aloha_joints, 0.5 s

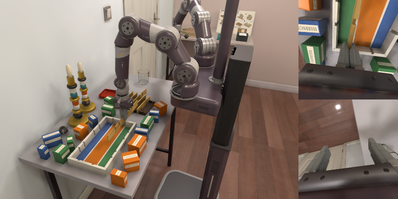R joints 51 36 16 81 0 47 -51, 353 -546 239, 0 0 -100, 0 100 0, 94. L joints 10 34 28 113 9 6 -106, 364 238 110, 0 -1 -100, 100 5 0, 6. Torso joints 907. Base. Camera -157 1041 813, 36 -77 -53, -91 -42 1
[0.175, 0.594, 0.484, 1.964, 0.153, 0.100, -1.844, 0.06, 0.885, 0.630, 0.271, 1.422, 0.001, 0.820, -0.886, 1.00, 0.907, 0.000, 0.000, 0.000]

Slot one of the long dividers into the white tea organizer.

[0.510, 0.728, 0.425, 1.786, 0.036, 0.201, -2.023, 0.00, 0.885, 0.632, 0.271, 1.420, 0.000, 0.820, -0.885, 1.00, 0.907, 0.000, 0.000, 0.000]
